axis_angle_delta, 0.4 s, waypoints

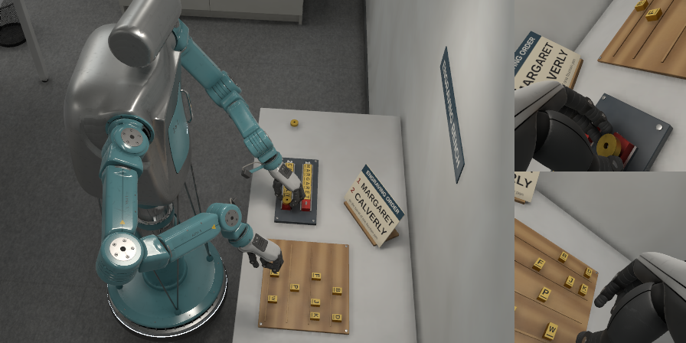R 407 -371 976, 0 0 -100, 97 -24 0, 21, tips 15 22 124, 15 72 126, 6 43 74. L 452 -45 845, 0 0 -100, -94 35 0, 26, tips 15 -26 125, 24 -68 125, 6 -68 126. Base. Camera 458 -1265 2446, -5 64 -77, 100 8 0

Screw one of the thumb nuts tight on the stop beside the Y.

right position: 0.0 0.0 0.0; gripper: 2.1; thumb: 0.0 0.0 0.0; index: 0.0 -0.1 0.0; middle: 0.0 0.0 0.0
left position: 0.0 0.1 -0.1; rotation: 0.39 0.00 -0.92 0.4; gripper: 0.5; thumb: 0.4 -3.2 -1.3; index: -0.2 1.5 -0.5; middle: -0.1 1.5 -0.7
base: 0.0 0.0 0.0
